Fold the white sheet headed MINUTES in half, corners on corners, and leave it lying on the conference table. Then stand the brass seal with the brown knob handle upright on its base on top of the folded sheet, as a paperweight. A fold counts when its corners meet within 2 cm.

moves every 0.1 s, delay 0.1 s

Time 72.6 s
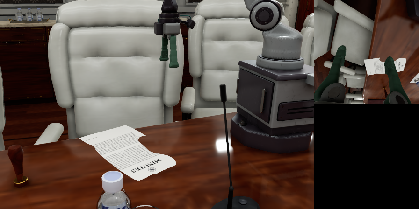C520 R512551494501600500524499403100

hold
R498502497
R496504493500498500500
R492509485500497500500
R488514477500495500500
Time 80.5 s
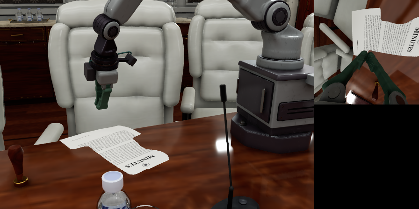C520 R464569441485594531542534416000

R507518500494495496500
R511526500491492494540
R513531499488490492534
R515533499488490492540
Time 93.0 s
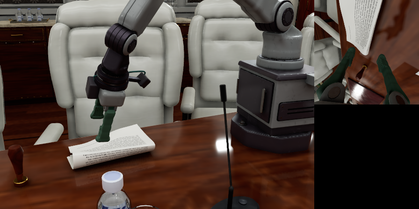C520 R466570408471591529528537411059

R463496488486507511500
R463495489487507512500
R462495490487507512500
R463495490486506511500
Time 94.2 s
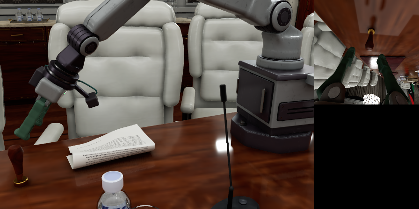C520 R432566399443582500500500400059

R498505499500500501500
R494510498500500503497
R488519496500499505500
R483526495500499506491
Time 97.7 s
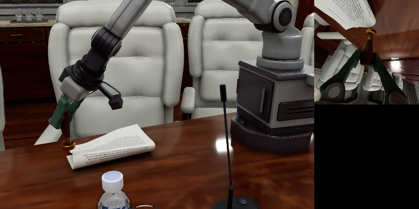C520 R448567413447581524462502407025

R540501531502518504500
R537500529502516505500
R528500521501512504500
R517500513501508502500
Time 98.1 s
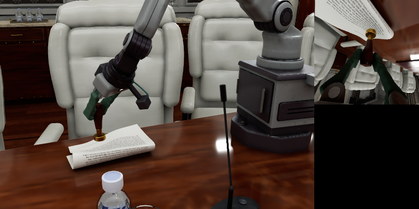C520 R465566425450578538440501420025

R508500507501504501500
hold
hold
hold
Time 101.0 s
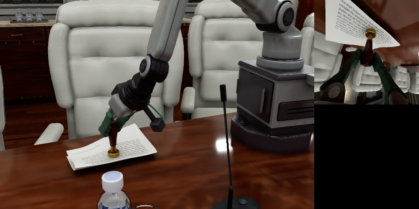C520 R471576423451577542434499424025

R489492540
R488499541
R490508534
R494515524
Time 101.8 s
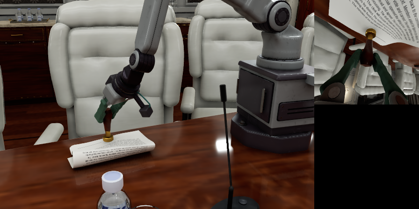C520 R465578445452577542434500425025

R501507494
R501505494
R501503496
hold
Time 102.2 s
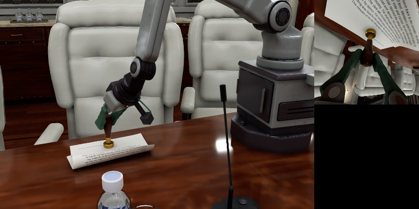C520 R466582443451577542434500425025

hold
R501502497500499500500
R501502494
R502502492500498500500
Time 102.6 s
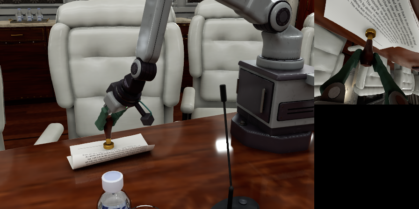C520 R466582441451576542435500424025

R502502492500497500500
R502502491500497499500
R502502491500497499500
R502502491
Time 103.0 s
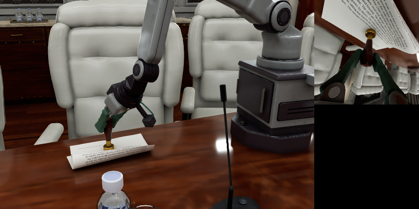C520 R466582438450576540438500422025

R502502493499498500500
R501502495
hold
hold
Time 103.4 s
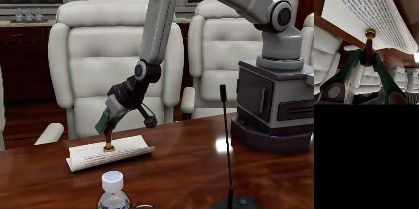C520 R467582436448576539440500420025

hold
R500496500
R501489499
R502482496500501500500
R504478490500502500500
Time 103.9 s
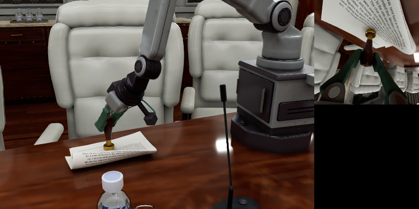C520 R467579435449577539439500420025

R507482484500503500500
R509489479500504500500
R508499479500504500500
R506507481500503500500
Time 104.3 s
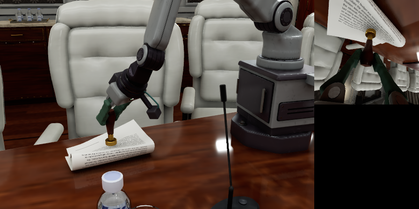C520 R470572428450577541436499423025

R506510485
R505509487
R504508489
R504508490
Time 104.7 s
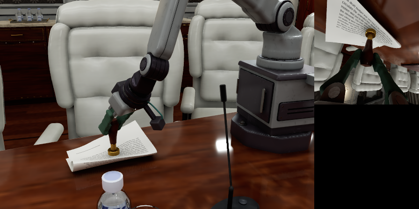C520 R472576422451576542434500425025

R504508490
R504507491
R504507493
R503507493
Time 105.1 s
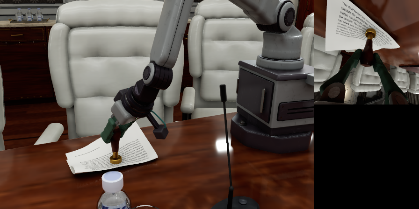C520 R474579418451576542434500425025

R502506494
R502506497
R500503501
R498502505
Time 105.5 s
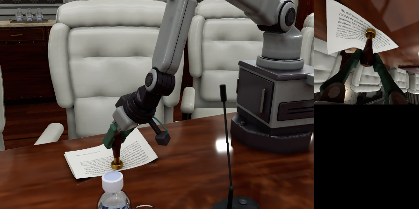C520 R475582416451576542434500425025

R496502509
R496502511
R496502511
R496502511
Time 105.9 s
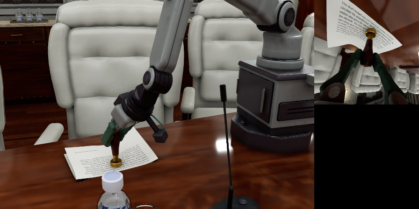C520 R473582419451576542434499425025

R496502512
R497502512
R497502511
R496502511
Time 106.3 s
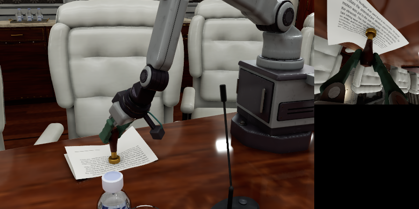C520 R472582423451576542434499425025

R496502511
R497502509
R499502506
hold
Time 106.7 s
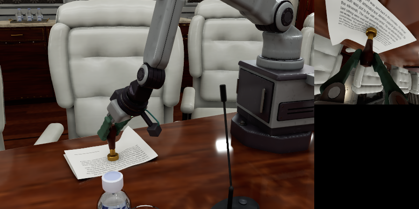C520 R470582427451576542434499425025

hold
hold
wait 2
R501502505
R502502508
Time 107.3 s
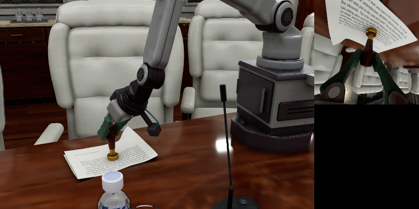C520 R470582427451576542434499425025

R502502511
R502502511
R502502512
R502502512
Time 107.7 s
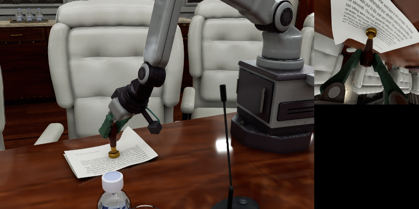C520 R470582430451576542434499425025

R503502512
R503502512
R502502511
R502502510
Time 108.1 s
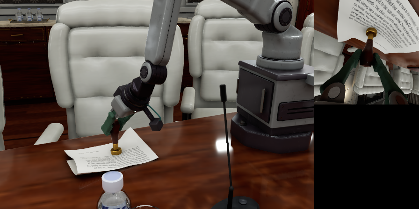C520 R471582435451576542434499425025

hold
R501502503
hold
hold
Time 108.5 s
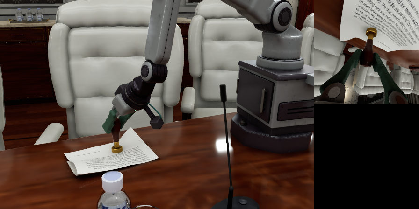C520 R472582437451576542434499425025

hold
hold
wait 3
R504502502501502500500
R507502502502504500500
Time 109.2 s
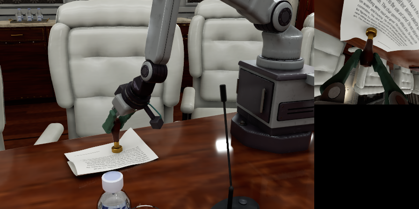C520 R472582437451576542434499425025

R510502502502506501500
R512502502502507501500
R513502502502508501500
R512502501502507501500
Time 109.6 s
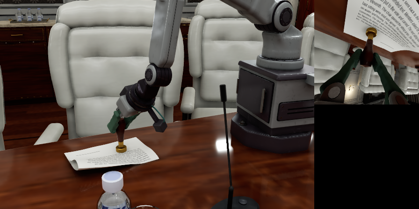C520 R475582438453574548428499431025

R511502498502506501500
R511502496501505500500
R510502494
R508502493500501500500
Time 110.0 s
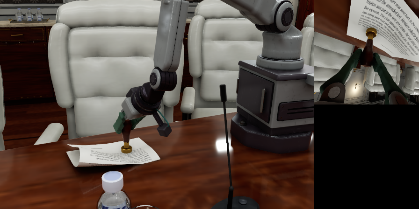C520 R480581436456572554422499437025

R507502492
R506502492
hold
R502502499500500499500
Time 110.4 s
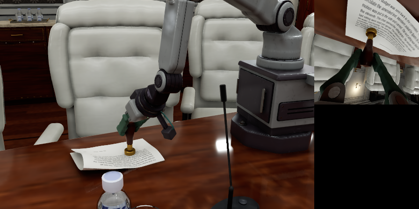C520 R482581433456571554422499437025

hold
hold
hold
hold
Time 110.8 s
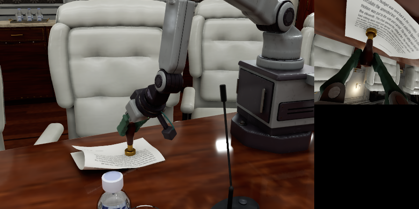C520 R482581433456572554422499437025

hold
hold
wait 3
R499502499
R496502497500500499500
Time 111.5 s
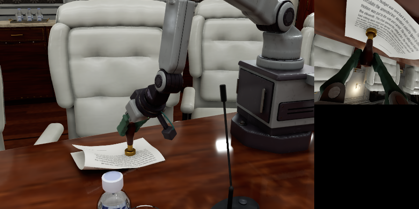C520 R482581433456572554422499437025

R494502495
R492502494499500499500
R492502494
R492501495
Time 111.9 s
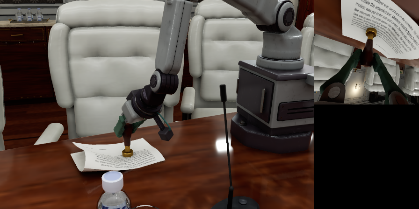C520 R480582431457572554422500437025

R492501495
R493501496499500500500
R496501497
R498501499
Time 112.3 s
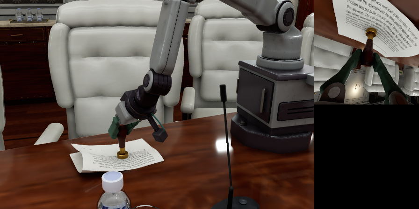C520 R476582429457573554422500437025

hold
hold
hold
R497501499
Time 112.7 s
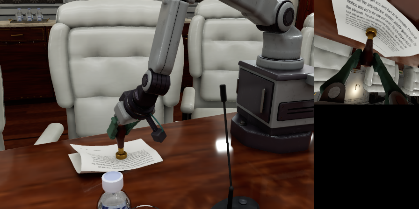C520 R476582429457573553422500437025

R494501497
R492501497
R491501496
R491501496
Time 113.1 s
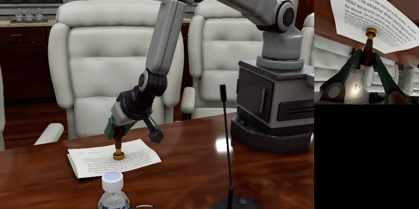C520 R474582428457573553422500437025

R491501496
R492501496
R493501497
R495501498
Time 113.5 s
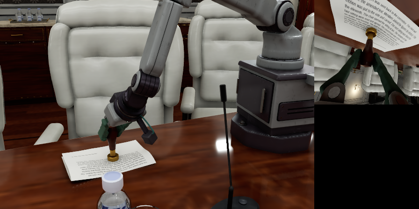C520 R470582426457573553422500438025

hold
hold
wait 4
R500501500500500500515
hold
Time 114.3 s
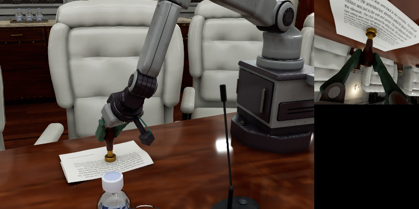C520 R469582425457573553422500437025

hold
R500500501
R501498500500500500512
R502493498
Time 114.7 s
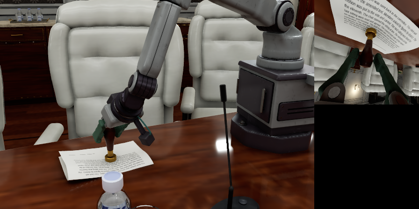C520 R469582425457573553422500437040

R504486494500500500508
R506480492
R508472491
R508464491
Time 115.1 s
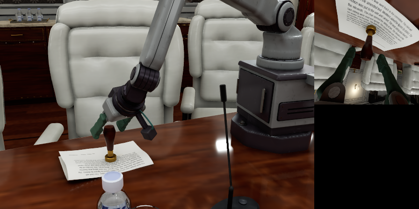C520 R471577423457573553422500437058

R508461491
R507461491
R506468493500500499503
R504479496
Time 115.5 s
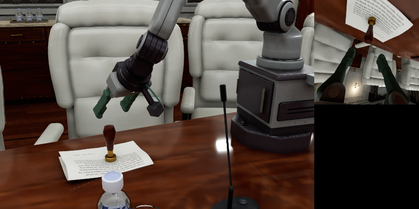C520 R474561419457573553422500437058

R502489498
hold
hold
hold
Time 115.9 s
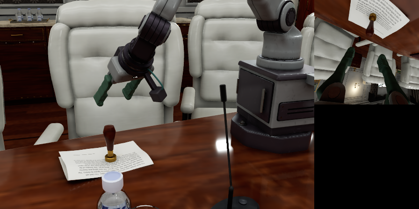C520 R475554418457573553422500437061

hold
hold
hold
hold
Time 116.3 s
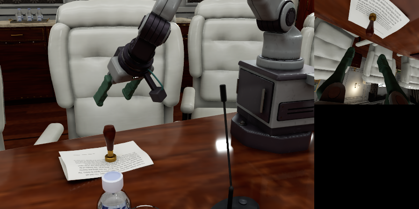C520 R475555418457573553422500437061

hold
hold
hold
hold
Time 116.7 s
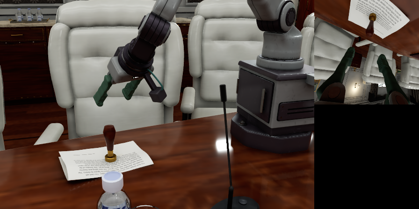C520 R475555418457573553422500437061

hold
hold
hold
hold
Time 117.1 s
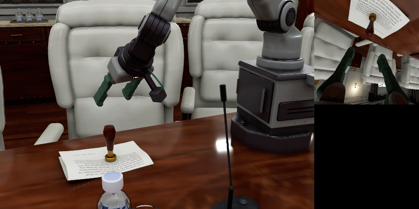C520 R475555418457573553422500437061

hold
hold
hold
hold
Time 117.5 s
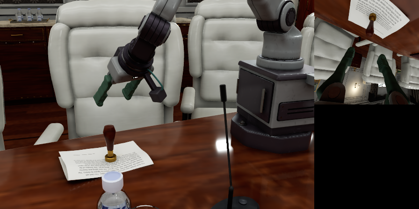C520 R475555418457573553422500437061

hold
hold
hold
hold
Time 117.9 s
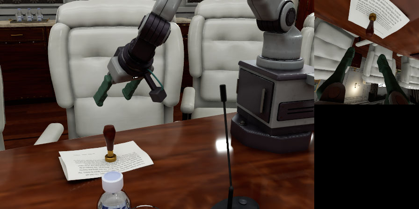C520 R475555418457573553422500437061

hold
hold
hold
hold
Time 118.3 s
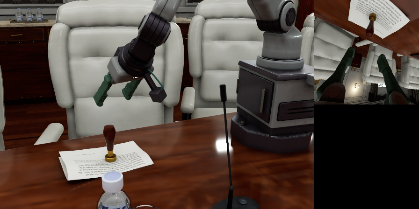C520 R475555418457573553422500437061

hold
hold
hold
hold
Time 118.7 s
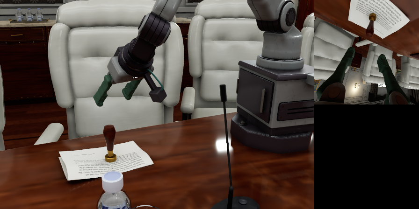C520 R475555418457573553422500437061

hold
hold
hold
hold
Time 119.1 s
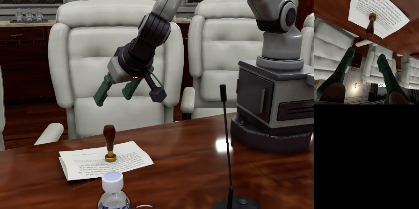C520 R475555418457573553422500437061

hold
hold
hold
hold
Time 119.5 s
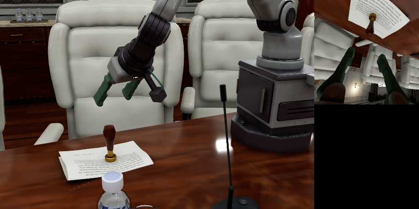C520 R475555418457573553422500437061

done
